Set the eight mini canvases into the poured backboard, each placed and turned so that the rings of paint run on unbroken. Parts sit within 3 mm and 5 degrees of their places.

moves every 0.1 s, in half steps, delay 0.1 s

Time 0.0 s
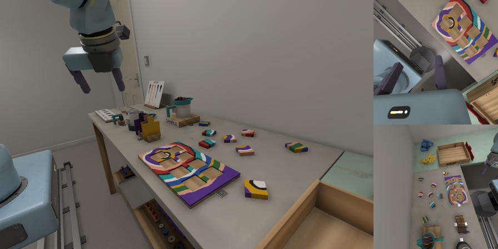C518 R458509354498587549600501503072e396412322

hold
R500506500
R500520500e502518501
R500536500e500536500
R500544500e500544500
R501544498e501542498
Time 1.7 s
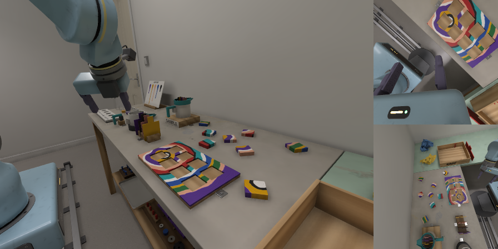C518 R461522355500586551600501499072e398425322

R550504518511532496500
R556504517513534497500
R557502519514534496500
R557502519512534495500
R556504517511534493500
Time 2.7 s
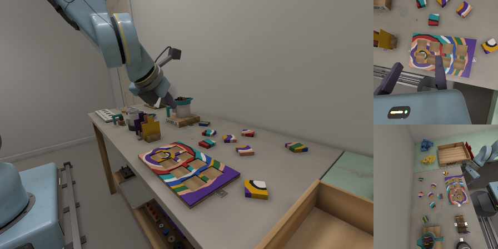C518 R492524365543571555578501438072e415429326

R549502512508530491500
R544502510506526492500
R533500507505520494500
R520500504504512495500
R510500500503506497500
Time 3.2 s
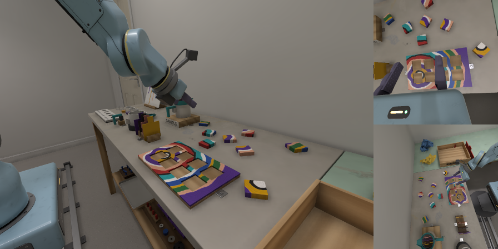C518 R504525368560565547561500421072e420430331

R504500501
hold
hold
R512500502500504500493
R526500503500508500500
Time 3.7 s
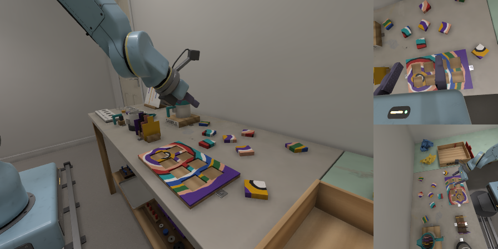C518 R505525369562564545559500419071e420431332

R545500506500510500500
R559498507498510499500
R572500507500512497500
R578500510501512498500
R579498511500512500500
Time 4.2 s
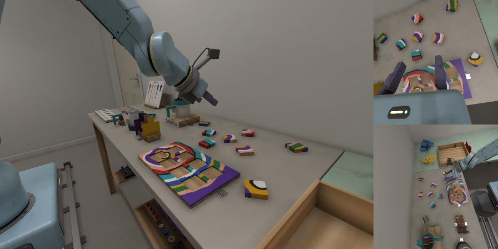C518 R520525371566564539551500414065e427434335

R580498509500512500500
R580498509501512498500
R578498510501512498500
R578498510500512497500
R580504509500512497500
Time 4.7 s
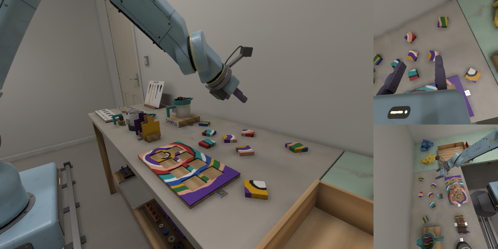C518 R544525374571563531540500408065e444444338

R579530511501512498500
R579558508500512500500
R581572512500512500500
R580574509501512498500
R580574509500510497500
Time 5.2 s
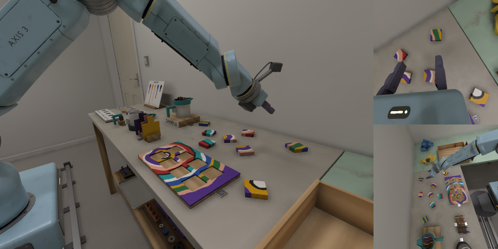C518 R564538377574563523530500405065e458458344

R579574511498510499500
R579568511501512498500
R578558510500512497500
R570548509500512497500
R560538508501512498500
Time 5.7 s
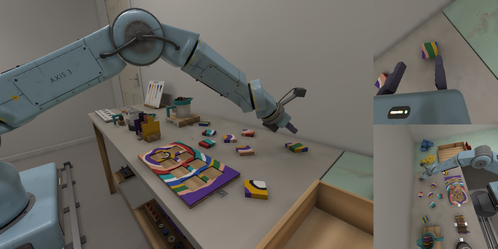C518 R585556380577562515519500402065e475484348

R540526505500508500500
R527520502498506499500
R513512503
R505506504
R502502501
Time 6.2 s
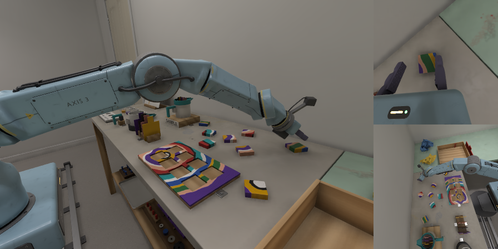C518 R593562381578562509512499401065e481503348

hold
hold
hold
R503514500502502501500
R506528502
R506538502
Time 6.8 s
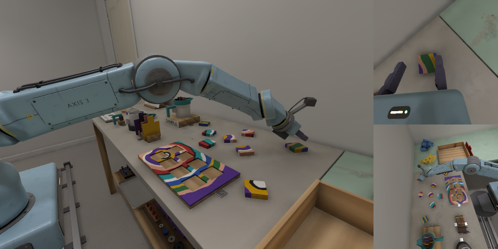C518 R593563381578562509512500401065e481504348

R506534502501502498500
R504528501
R503522500
R501512498
R500506500
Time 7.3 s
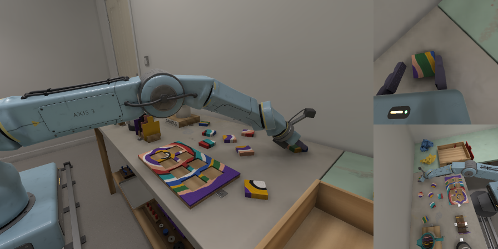C518 R595572381578562509511501401065e482513349

hold
R500500500
hold
hold
R500500500500500500480
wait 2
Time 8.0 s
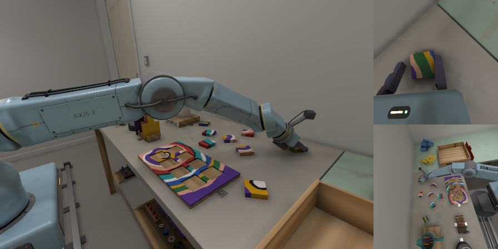C518 R595573381578561509511501401065e482513350

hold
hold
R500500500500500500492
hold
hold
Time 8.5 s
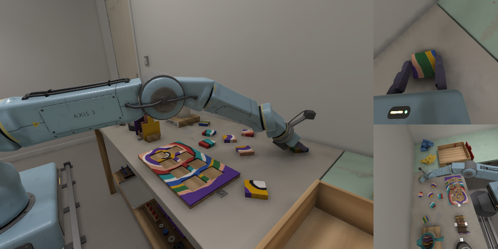C518 R595573381578561509511501401049e482513350

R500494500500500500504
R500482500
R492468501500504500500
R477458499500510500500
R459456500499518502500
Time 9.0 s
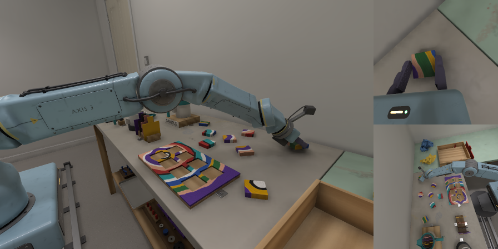C518 R593566381579561506508501400049e480505351

R440464497499522502500
R424476497500526500492
R412488497500528500500
R402496497499530502500
R400500495499530502500
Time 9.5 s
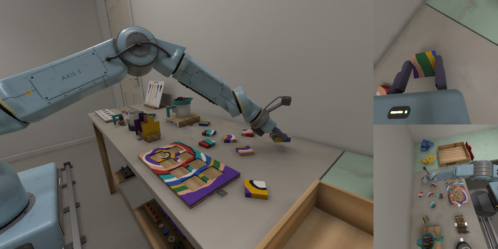C518 R572560381578562488485501401049e463486373

R399502497500530500504
R398502498500530500500
R399508500499530502500
R399524500499530502500
R403536501499528502500
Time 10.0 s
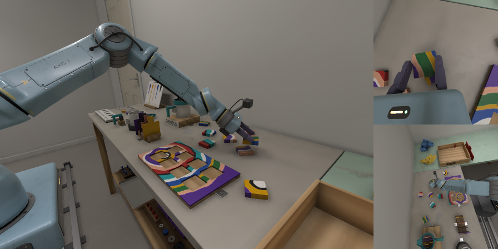C518 R547561380573562470461502408049e446481389

R413534501497528500500e457506537
R429526498497528500500e476498517
R450520501499522502500e492496504
R469516503499514502500
R486510501
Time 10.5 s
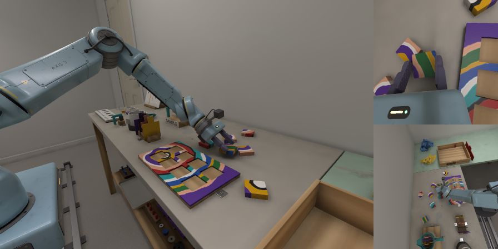C518 R528568379563561453440501420049e435481397

R496506499500502500500
hold
hold
hold
R500506500
R500514500
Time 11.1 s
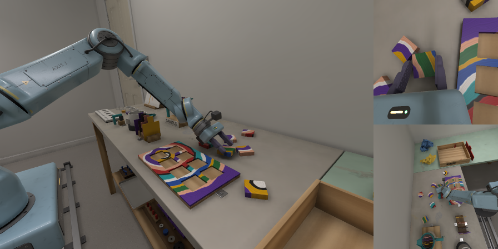C518 R527569379563561452439501421049e435481398

R500514500
R500510500
R499506502502500501500
hold
R500504500
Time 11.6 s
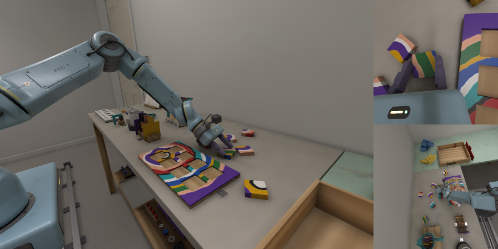C518 R527571379563562452439501421049e436483399

hold
hold
R500504500500500500510
R500504500500500500504
R500496500
R498482499
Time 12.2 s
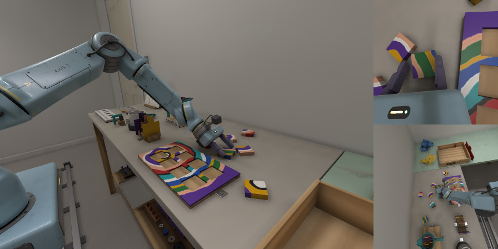C518 R527572379563562452439501421055e436484399

R500470500500496500500
R504462501500486500500
R506460502502476501500
R507466501502468501500
R510476500500464500500
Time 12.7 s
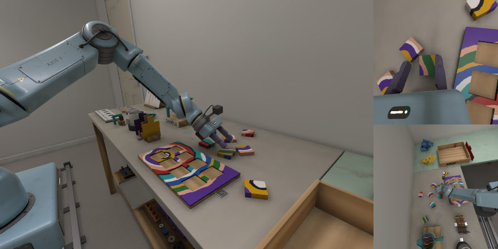C518 R528563379568562461450501413053e433477397

R510492500499466502500
R507502501500466503500
R508502499502464501500e468570554
R507500501502464501500
R510498500501464498500
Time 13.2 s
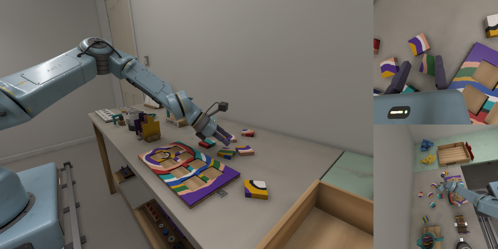C518 R530561379576563488485500401053e424488407

R509500502500462500500
R507500504502464501500
R508500499502464501500
R509500502500462500500
R507500501500464500500
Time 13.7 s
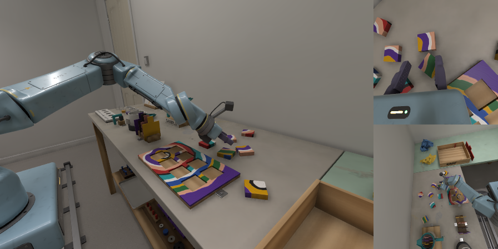C518 R533561380575564516521500402053e429495408

R506500499502464501500
R506500499500464503500
R507500501499464502500
R504500501500462500500e541492469
R504500501500462500500
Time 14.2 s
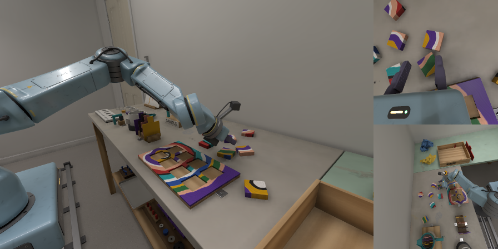C518 R534561380566565537549500413053e438493402

R504500501500464500500
R503500500499464502500
R503502500499466502500
R502508501500472500500
R499510502500482500500
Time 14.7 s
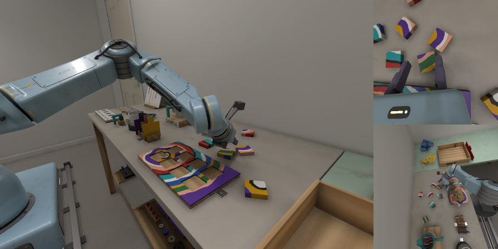C518 R535562380549565558577499436053e450490391

R499508502500492500500
hold
hold
hold
R503514503499498502512
R506528508
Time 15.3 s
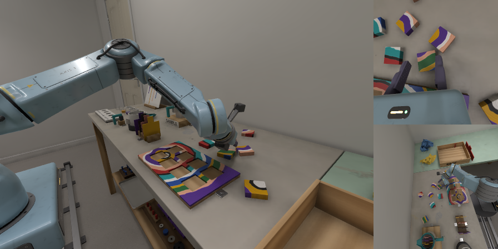C518 R534563380547565559579499439053e452490390

R508536509e511534506
R506532508502500501500e508532506
R503526505
R502520501
R500512500
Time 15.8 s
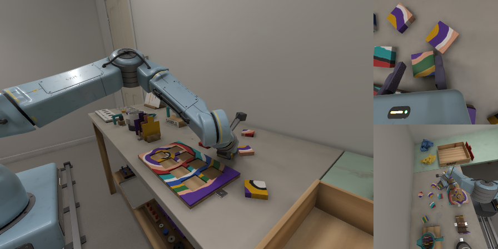C518 R536571382545566560580501439065e454498390

R500506500
hold
hold
R500500500500500500480
hold
hold
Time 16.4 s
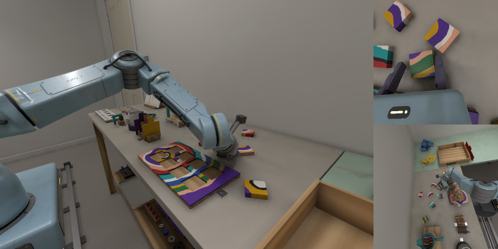C518 R536573382545566560580501439063e454498391

hold
R500500500500500500492
hold
R500494500
R500484500500500500504
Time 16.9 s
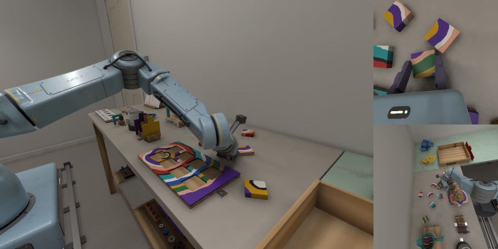C518 R536573382545566560580501439049e454498391

R498470499501504498500
R497458495504512498500
R495454491505522497500
R490460487505530497500e463482526
R487474484505532497500
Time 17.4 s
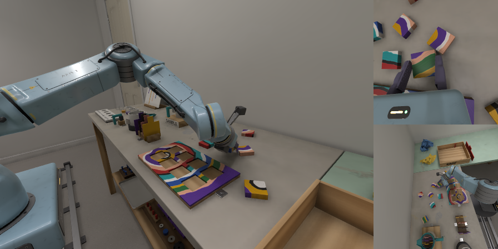C518 R535564381552564557574501432049e450492392

R487490481504534495500
R487498479504534495500
R485500480504534495500
R484500479504534495500
R482500480503534497500
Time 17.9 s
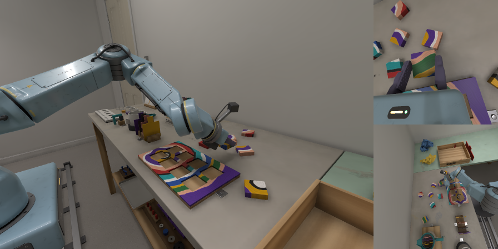C518 R532560375570559541549502413049e440492400

R484500479501534498500e462516531
R484500479501534498500e461514528
R482502478501534498500
R481500479500534500500
R481500479500534500500
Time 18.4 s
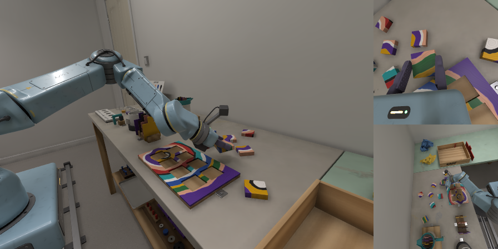C518 R527560370581557517519504402049e430494407

R481500479502534501500
R479502478500534503500
R481502479502534504500
R481502479502534504500
R480500481502534504500
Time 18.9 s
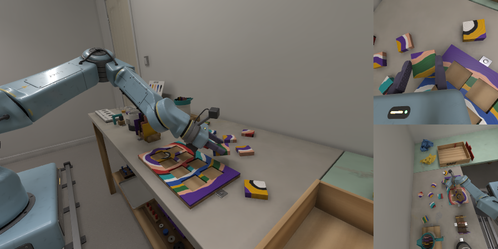C518 R522560363581558489483505402049e422490409

R477500481502534504500
R478502479503534505500e496470489
R478502479505534507500e504466483
R480502481505534507500e510454472
R478502479505534507500
